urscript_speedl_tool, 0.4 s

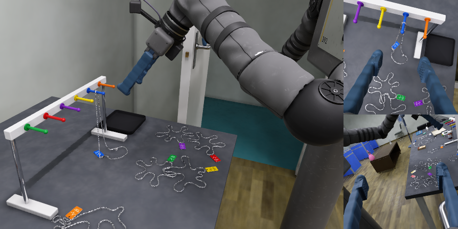R 207 216 1088, -15 7 -99, -96 23 16, 124. L -85 250 664, -55 82 15, 27 0 96, 66. Camera 484, 3 45 89, 100 -6 0

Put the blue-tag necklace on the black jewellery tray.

speedl(in_tool([0.000, 0.000, 0.000, 0.00, 0.00, 0.00]), a=5) # right
rq_move(0) # right
speedl(in_tool([-0.039, -0.004, 0.113, 0.00, 0.00, 0.00]), a=5) # left
rq_move(120) # left
